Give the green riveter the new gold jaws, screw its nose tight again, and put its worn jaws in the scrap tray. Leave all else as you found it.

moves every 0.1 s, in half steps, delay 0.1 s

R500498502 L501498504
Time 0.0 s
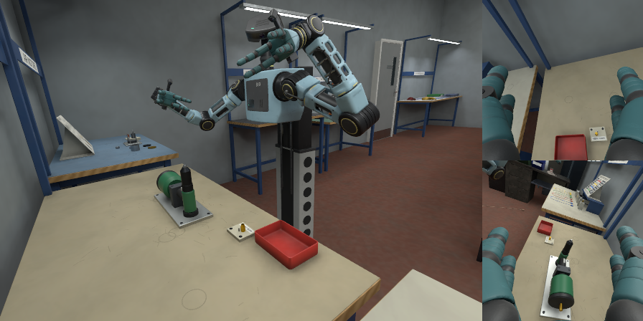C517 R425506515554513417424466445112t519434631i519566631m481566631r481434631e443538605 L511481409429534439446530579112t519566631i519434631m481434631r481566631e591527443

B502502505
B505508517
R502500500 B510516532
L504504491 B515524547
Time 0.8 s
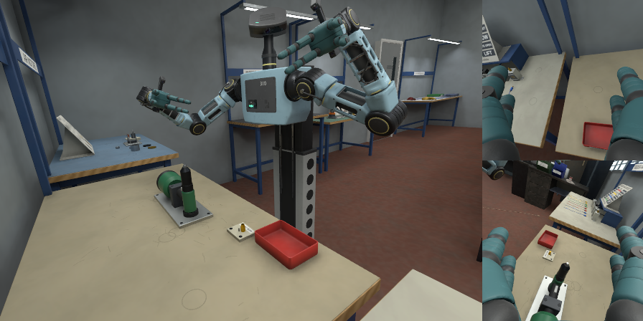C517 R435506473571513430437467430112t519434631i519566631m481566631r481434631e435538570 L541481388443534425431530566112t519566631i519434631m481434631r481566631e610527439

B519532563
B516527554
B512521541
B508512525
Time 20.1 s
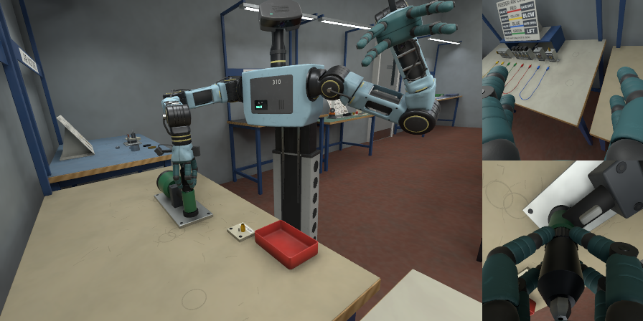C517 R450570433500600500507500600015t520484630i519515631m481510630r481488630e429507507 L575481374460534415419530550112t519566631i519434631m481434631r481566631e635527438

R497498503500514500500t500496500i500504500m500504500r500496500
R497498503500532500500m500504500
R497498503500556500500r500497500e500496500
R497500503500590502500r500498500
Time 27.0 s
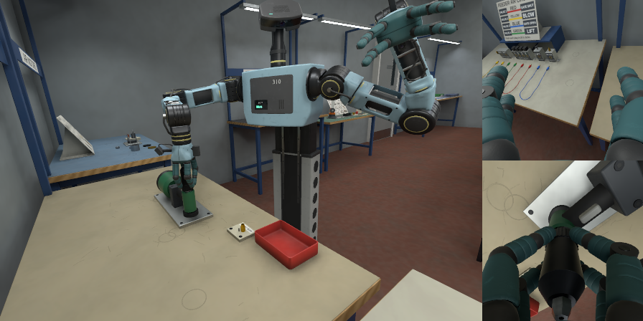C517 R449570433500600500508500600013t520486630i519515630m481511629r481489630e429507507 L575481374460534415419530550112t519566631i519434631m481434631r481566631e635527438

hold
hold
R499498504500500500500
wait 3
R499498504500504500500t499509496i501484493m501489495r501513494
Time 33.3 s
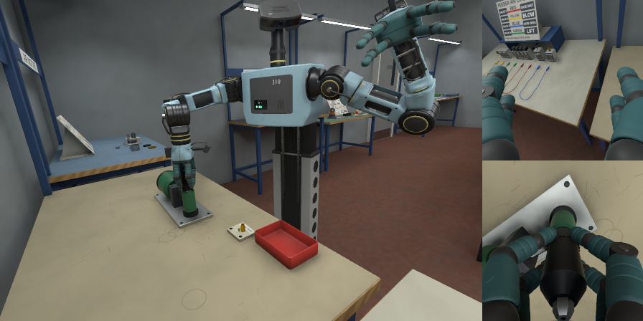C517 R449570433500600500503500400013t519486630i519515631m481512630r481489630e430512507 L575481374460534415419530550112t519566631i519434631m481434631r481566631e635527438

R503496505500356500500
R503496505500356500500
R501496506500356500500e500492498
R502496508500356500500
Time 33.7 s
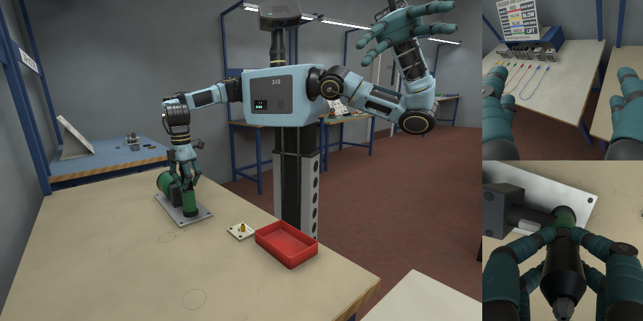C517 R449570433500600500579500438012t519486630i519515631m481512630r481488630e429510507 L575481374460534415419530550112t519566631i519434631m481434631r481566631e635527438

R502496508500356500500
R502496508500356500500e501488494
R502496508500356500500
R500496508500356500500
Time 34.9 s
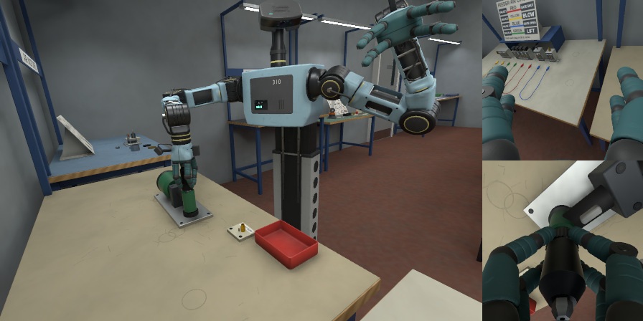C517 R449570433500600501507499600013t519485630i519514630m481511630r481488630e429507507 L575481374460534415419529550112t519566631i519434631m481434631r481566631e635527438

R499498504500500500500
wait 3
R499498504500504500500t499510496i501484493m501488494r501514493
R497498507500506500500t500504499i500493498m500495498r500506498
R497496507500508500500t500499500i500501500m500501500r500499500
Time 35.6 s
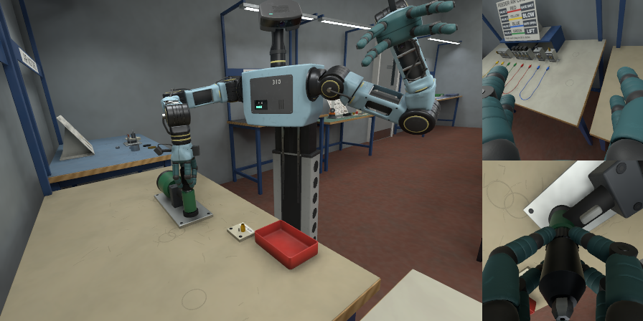C517 R449570433501600500507499600013t519485630i519514630m481512630r481488630e429507507 L575481374460534415419530550112t519566631i519434631m481434631r481566631e635527438

R497498505500514502500t500498500i500503500m500503500r500497500
R497498505500532502500t500496500i500505500m500504500r500496500
R497498505500556500500t500496500i500506500m500507500r500494500
R499498502500590500500t499496500m500508501r500493500
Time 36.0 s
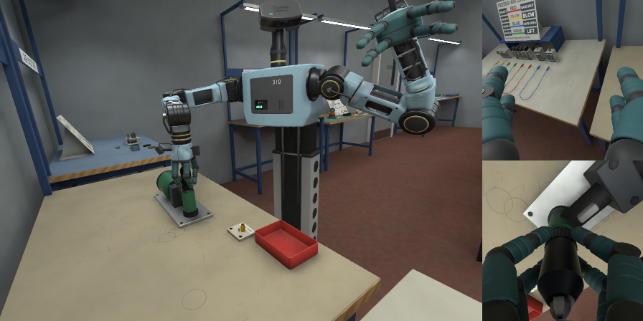C517 R449570433500600501514499599019t519481631i519517631m481515630r481484631e429507507 L575481374460534415419530550112t519566631i519434631m481434631r481566631e635527438

R499500502500618500500t499498500m500505501r500494500
R500500502500636500500r500496500e501502498
R500500502500642500500t500501500r500499500
R500498502500642502500r500501500
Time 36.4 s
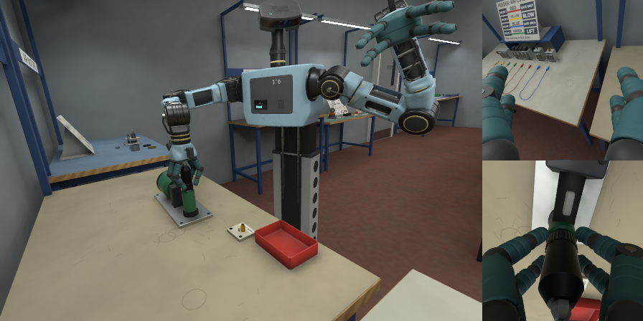C517 R449570433500600500578500563027t518478631i519521631m481521631r481477631e429508507 L575481374460534415419530550112t519566631i519434631m481434631r481566631e635527438

R501498504500642502500r500502500
R501498504500644500500e501506498
R499500502500644500500
R499500502500644500500
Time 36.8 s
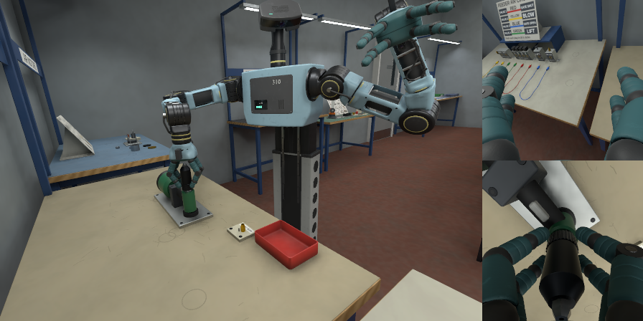C517 R449569434500600500598500482026t519479631i519521631m481521631r481478631e429509507 L575481374460534415419530550112t519566631i519434631m481434631r481566631e635527438

R499500502500642500500
R500498502500642500500e502506500
R501500504500642500500
R500498502500644500500
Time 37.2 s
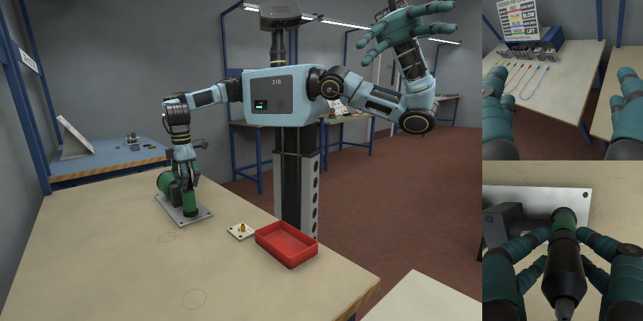C517 R449570433500600501550500413026t519479631i519521631m481521631r481479631e429510507 L575481374460534415419530550112t519566631i519434631m481434631r481566631e635527438

R499498502500644500500
R499498502500644500500e500506502
R499500504500642502500
R501500504500642502500
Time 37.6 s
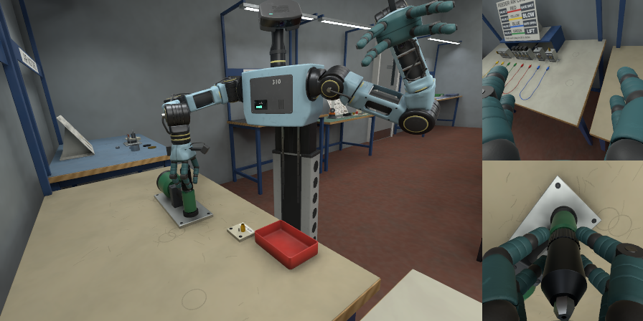C517 R449570433501600501466501406026t519479631i519521631m481521631r481479631e430512507 L575481374460534415419530550112t519566631i519434631m481434631r481566631e635527438

R501500504499644502500
R500498502498644500500e500506502
R500498502498644500500
R499498502500642500500
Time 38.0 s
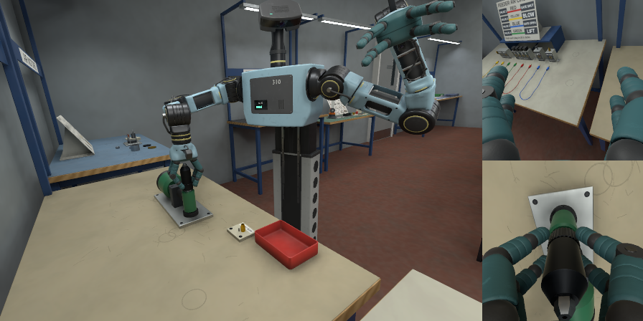C517 R449570433500600500406500465026t519479631i519521631m481521631r481479631e430513508 L575481374460534415419530550112t519566631i519434631m481434631r481566631e635527438

R499500504500642500500
R499500504500644500500
R501500504500636500500e502510501
R500498502500596502500
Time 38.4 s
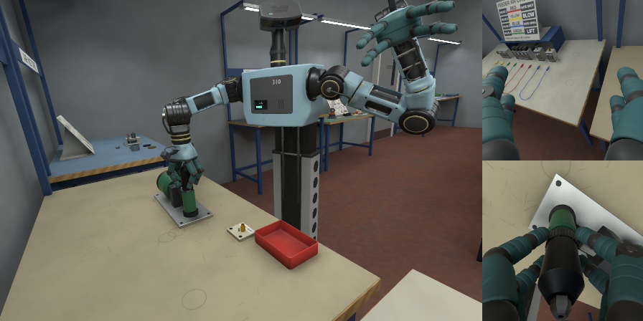C517 R449570433500600500413500549026t519479631i519521631m481521631r481479631e430516508 L575481374460534415419530550112t519566631i519434631m481434631r481566631e635527438

hold
hold
R500500502500502500500
hold
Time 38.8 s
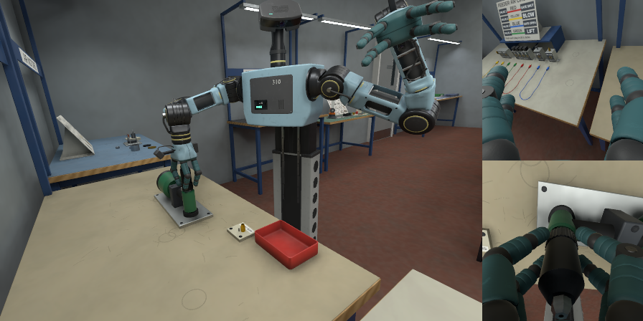C517 R449570433500600501432499574026t519479631i519521631m481521631r481479631e431516508 L575481374460534415419530550112t519566631i519434631m481434631r481566631e635527438

Rt500505500i500496500m500495500r500504500
hold
R499498504500498500500t500505500i500496500m500495500r500504500
R499498504500496500500t500499500i500496500m500495500r500504500
Ri500496500m500495500r500504500
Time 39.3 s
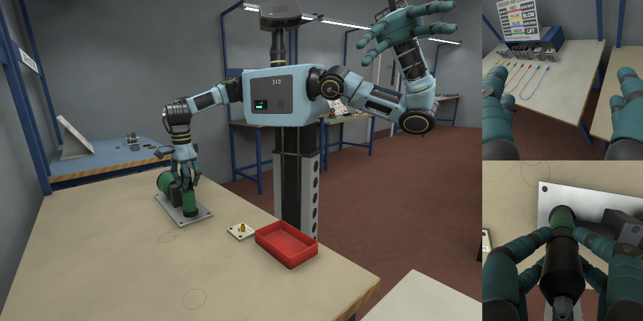C517 R449570433500600501432500573020t519482631i519518631m481516631r481482631e431516508 L575481374460534415419530550112t519566631i519434631m481434631r481566631e635527438

R499500504500494500500i500501500m500495500r500504500
R500500502500490500500i500501500m500495500r500505500
R500500502500472500500m500499500r500505500
R500498502500450500500t500501499i500499499m500498499r500501499
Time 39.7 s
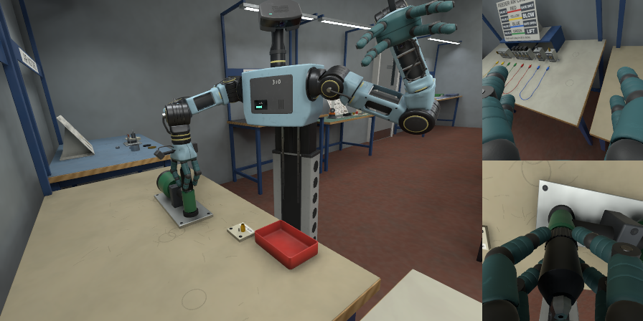C517 R449570433500600501428499570021t519480631i519518631m481512632r481485631e431516508 L575481374460534415419530550112t519566631i519434631m481434631r481566631e635527438

R499498502498416499500t500506498i500491497m500491496r500507497
R499498502498386499500t500511496i500484494m500484493r500515493
R499498502498366499500t500513495i500480492m500481491r500519491e496486499
R500498502500358500500r500517492
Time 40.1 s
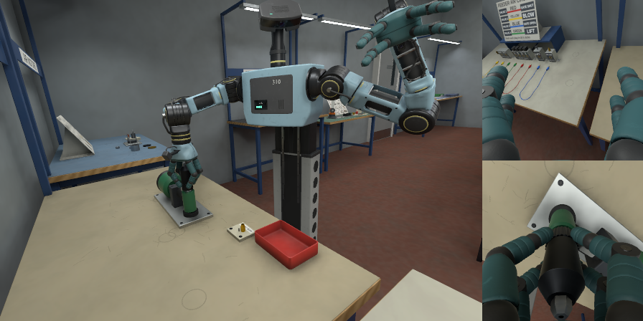C517 R449570434500600500403500524017t519483630i519516630m481509630r481489630e430516508 L575481374460534415419530550112t519566631i519434631m481434631r481566631e635527438

R500496500500356500500i500481492m500485492r500514493
R502496501500356500500t499511496m500487493r500511495
R502496501500356498500e498486499
R504496501500356498500
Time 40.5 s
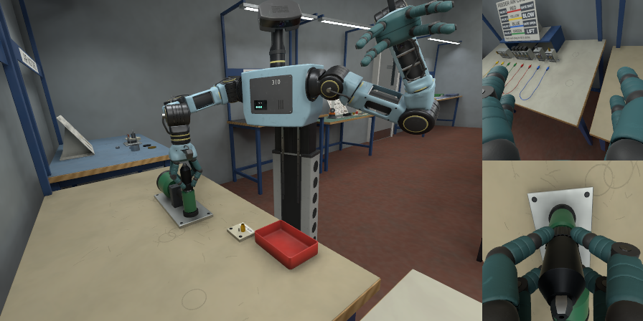C517 R449570434500600500419500442016t520484630i519516630m481507630r481492629e430513508 L575481374460534415419530550112t519566631i519434631m481434631r481566631e635527438

R505496503500356500500
R505496503500356500500
R505496505500356500500e499488496
R505496505502354500500
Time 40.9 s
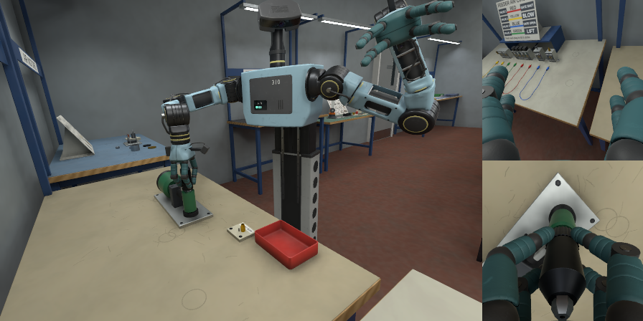C517 R448570433500600500492500400015t520484630i519516630m481507630r481492629e429512508 L575481374460534415419530550112t519566631i519434631m481434631r481566631e635527438

R506496507502354500500
R506496507502356500500
R504496509500356500500e500490498
R504496509500356500500i500480491e500488498
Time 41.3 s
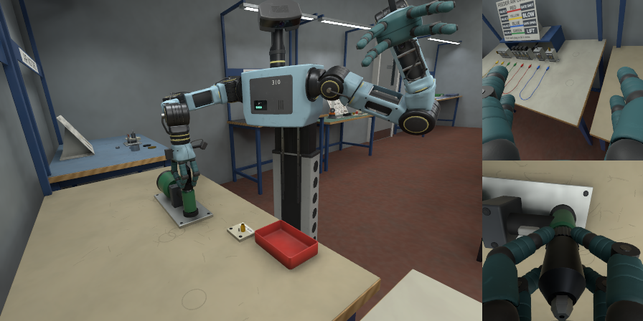C517 R449570432500600500571500430015t519484630i519516630m481507630r481492629e429510507 L575481374460534415419530550112t519566631i519434631m481434631r481566631e635527438

R502496510500356500500e500490498
R502496510500356500500e500492498
R500496510500356500500e500492498
R500496510500356500500e500492498
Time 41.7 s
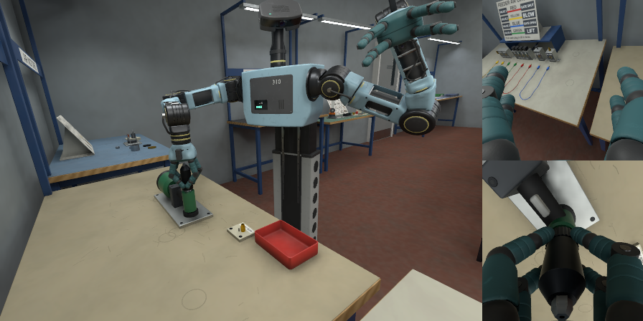C517 R449570432500600500600500499015t519484630i519516630m481507630r481492629e429508507 L575481374460534415419529550112t519566631i519434631m481434631r481566631e635527438

R498496511500356500500e500492498
R498494511500356500500
R496492509500356500500
R496490507500364502500i501480491r501510495
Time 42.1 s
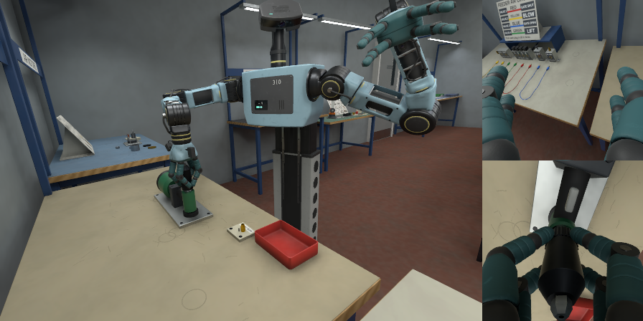C517 R450569433501600500565500576015t519484630i519515630m481506629r481492629e429507507 L575481374460534415419529550112t519566631i519434631m481434631r481566631e635527438

R496490507500406502500
R495490505498452500500
hold
Ri501481491m501488494r501511495
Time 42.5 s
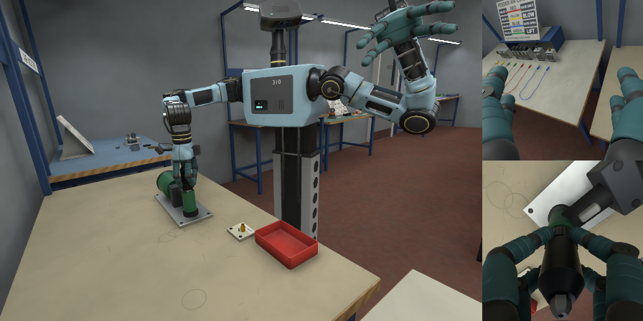C517 R450569433500600501508499600015t519483630i519515630m481506629r481491629e429507507 L575481374460534415419530550112t519566631i519434631m481434631r481566631e635527438

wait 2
R495494503
R495498503
hold
Ri501481491m501488494r501511496
Ri501481491m501488494r501511496
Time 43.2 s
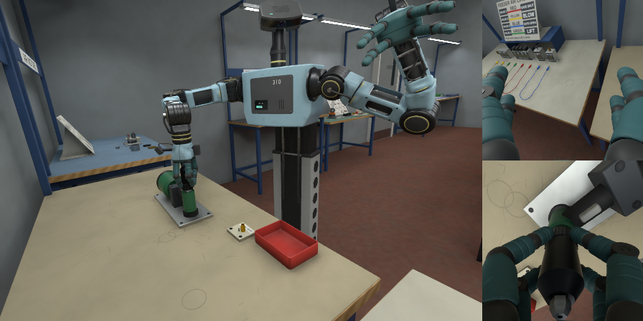C517 R450569433500600500507500600015t519483630i519515630m481506630r481491629e429507507 L575481374460534415419530550112t519566631i519434631m481434631r481566631e635526438

Ri501481491m501489494r501510496
Ri501480491m501489494r501510495
R499500502500500500500i501480491m501489494r501510495
Ri501480490m501489494r501510495
Ri501481491m501489494r501510495
Ri501481491m501489495r502510496
R500500502500500500500i501481491m502489495r502510496
Ri502481491m502489495r502510496
Ri502480491m502489495r502510496
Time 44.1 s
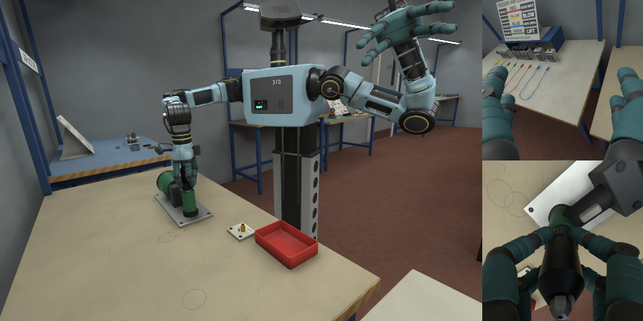C517 R450569433500600500506500600015t519483630i519515630m481506630r481491630e429507507 L575481374460534415419530550112t519566631i519434631m481434631r481566631e635527438

Ri502480491m502489495r502510496
Ri502481491m502489495r502509496
R499498502500502500500t499505498i501491496m501495497r501504498
R495498503500504500500t500499500i500501500m500501500r500499500
R495498503500508500500t500498500i500502500m500502500r500498500
R495498505500510500500t500496500i500504500m500504500r500496500
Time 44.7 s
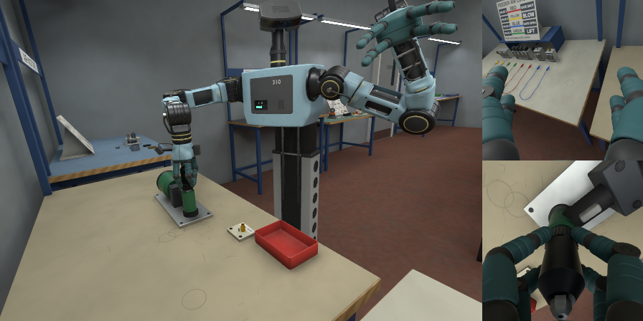C517 R450569433500600500507500600019t520482630i519517630m481508630r481490630e429507507 L575481374460534415419530550112t519566631i519434631m481434631r481566631e635527438

R495498505500524500500t500496500m500504500r500495500
R495498503500544502500
R495498503500576502500
R495498503500608500500t500502500i500499500r500497501
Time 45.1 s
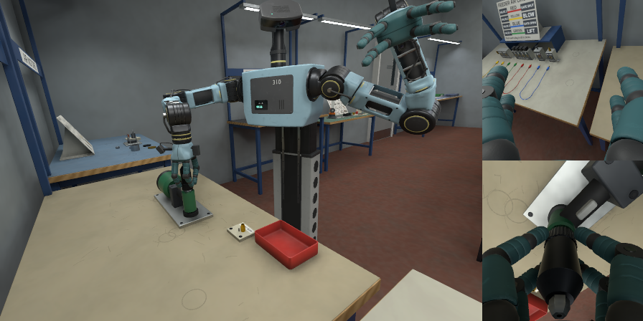C517 R450569433500600500525500597026t520478630i519520630m481512630r481486630e429507507 L575481374460534415419530550112t519566631i519434631m481434631r481566631e635526438

R497498503500630500500t500503500i500499500r500498500e500506502
R497500505500642500500
R497500505500644500500m500500499
R497500505500646500500e501502498
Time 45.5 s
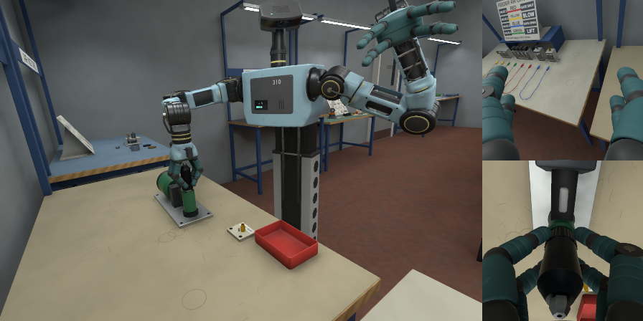C517 R450569433500600500585500553023t520481630i519519630m481512630r481485630e429509507 L575481374460534415419529550112t519566631i519434631m481434631r481566631e635527438

R497498507500646500500
R497498507502646500500
R497498507502646500500
R499498506500644500500r500501500
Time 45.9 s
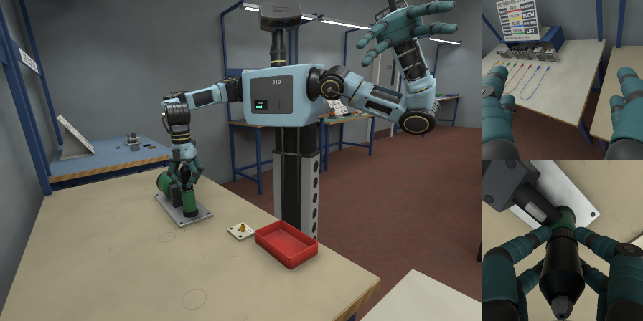C517 R449569433500600500595500469022t520481630i519519630m481515630r481484630e429509507 L575481374460534415419530550112t519566631i519434631m481434631r481566631e635527438

R499500506500616500500m500496499e500502500
R499500504500568500500m500494499
R499500504500528500500m500493498r500502500
Rm500492498
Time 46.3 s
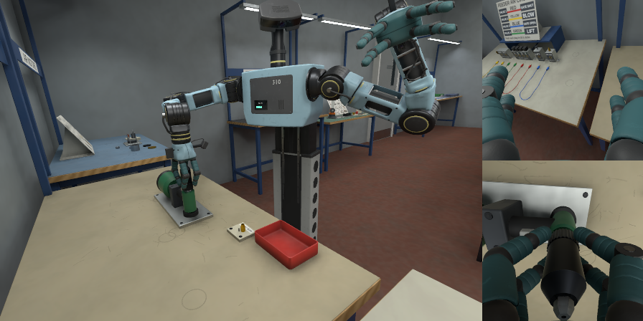C517 R449569433500600500560500420022t520481630i519519630m481516631r481484630e429510507 L575481374460534415419530550112t519566631i519434631m481434631r481566631e635527438

Rm500492498r500502500
Rm500491498
Rm500491497
Rt499496500i500504500m500503498r500493500
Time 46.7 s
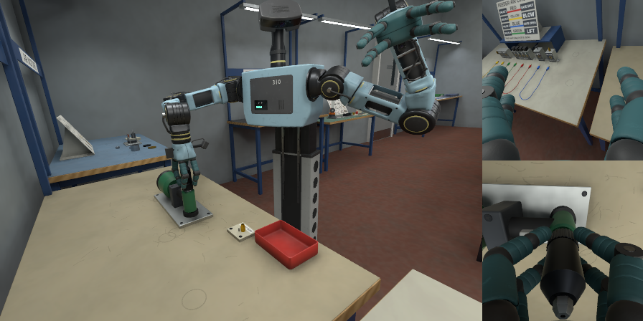C517 R449569433500600500559500419022t520481630i519519630m481515631r481484630e429510507 L575481374460534415419530550112t519566631i519434631m481434631r481566631e635527438

R499500506500502500500t499495501i500505501m500506499r500491501
R499500506500506500500m500508499r500490501
R501498504500508500500m500507500r500495501
R500498502500520500500t500499500i500502500m500505500r500498500
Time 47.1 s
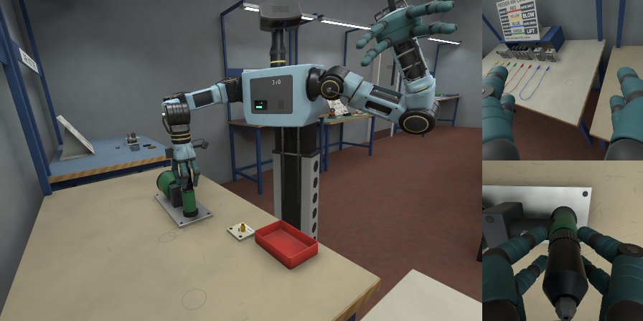C517 R449569434500600500557500418031t519476631i519523631m481521630r481476631e429510508 L575481374460534415419530550112t519566631i519434631m481434631r481566631e635527438

R500498502500538500500t500499500m500503501
R500500502500566500500
R500500502500598500500
R501500504500620500500
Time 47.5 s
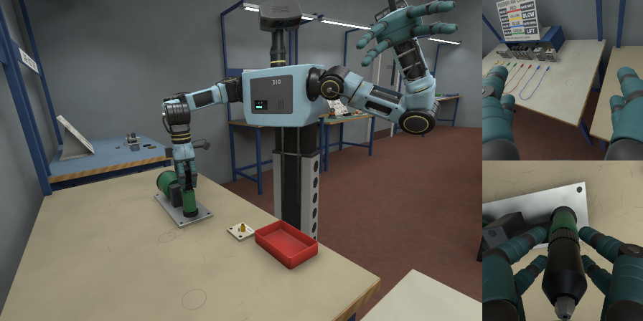C517 R449569433500600500533500406033t519475631i519525631m481525631r481475631e429511507 L575481374460534415419530550112t519566631i519434631m481434631r481566631e635527438

R501500504500632500500
R499498502500636500500e502508500
R499498502500636500500
R499498502500636500500
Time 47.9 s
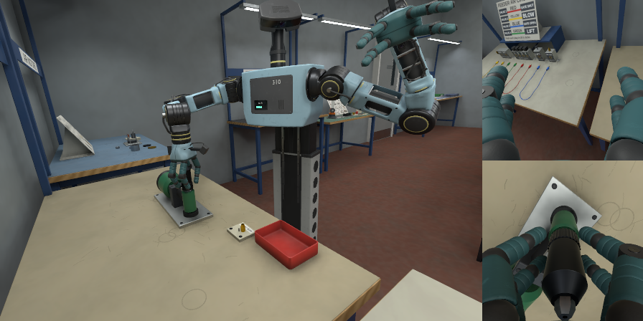C517 R449569433500600501456501410033t519475631i519525631m481525631r481475631e430513507 L575481374460534415419530550112t519566631i519434631m481434631r481566631e635527438

R501500504500636500500
R501500504500616502500
R501500504499574502500e501502498
hold
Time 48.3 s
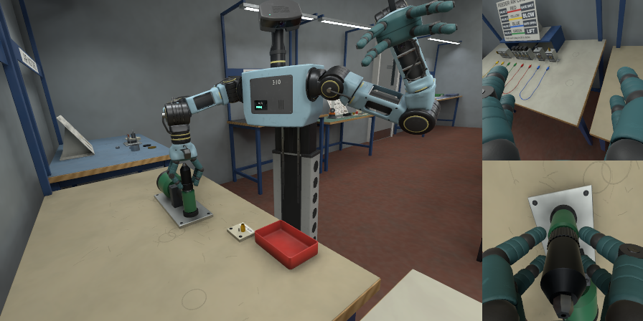C517 R449569433500600501406501465033t519475631i519525631m481525631r481475631e430515508 L575481374460534415419530550112t519566631i519434631m481434631r481566631e635527438

R499498502
hold
hold
R500500502500498498500t500505500i500495500m500496500r500505500
R500500500
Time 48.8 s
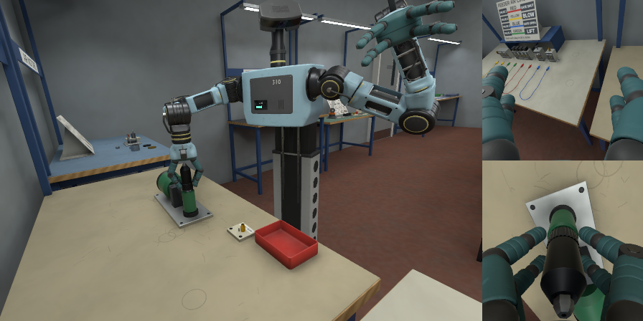C517 R449569433500600500404500473033t519475631i519525631m481525631r481475631e430515508 L575481374460534415419530550112t519566631i519434631m481434631r481566631e635527438

R500498500500496500500t500505500i500495500m500496500r500505500
R500498502500496500500t500505500i500495500m500496500r500505500
R500498502500494500500t500505500i500495500m500496500r500505500
R501500504500488500500t500505500i500495500m500496500r500505500
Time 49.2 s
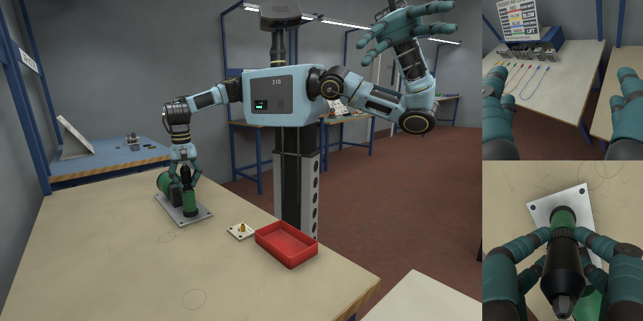C517 R449569433500600500404500471022t519481631i519519631m481521631r481481631e430515507 L575481374460534415419530550112t519566631i519434631m481434631r481566631e635527438

R499500502500472500500t500505500i500495500m500496500r500505500
R499500502500450500500t500501500i500501500m500496500r500505500
R499498502500418500500t500501499i500497499m500499500r500502499
R499498504500390500500t500506497i500490496m500493497r500509496
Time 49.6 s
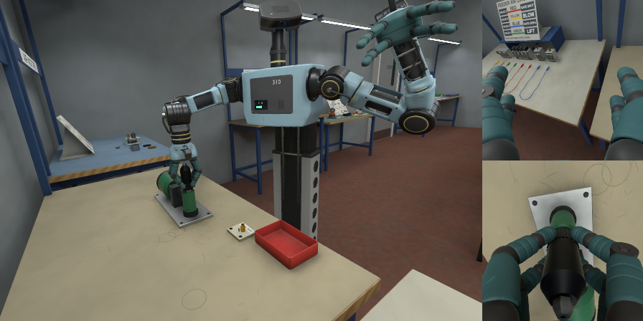C517 R449569433500600500412500452015t519486631i519517632m481516631r481484632e430514507 L575481374460534415419530550112t519566631i519434631m481434631r481566631e635527438

R499498502500372500500t500510496i500484494m500486495r500515494e498486499
R500498502500366498500t499513495i500480491m500482492r500519491
R500498502500364498500
R501498504500364498500
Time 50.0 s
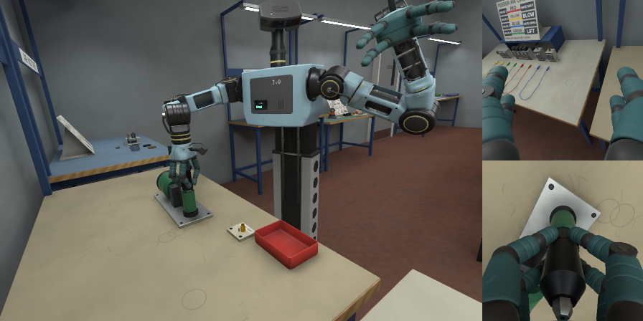C517 R449569433500600500460500408010t519488630i519514630m481514630r481487630e430513507 L575481374460534415419530550112t519566631i519434631m481434631r481566631e635527438

R500496502500364500500
R500496502500364500500e499486496
R500496502500362500500
R501496504500362500500
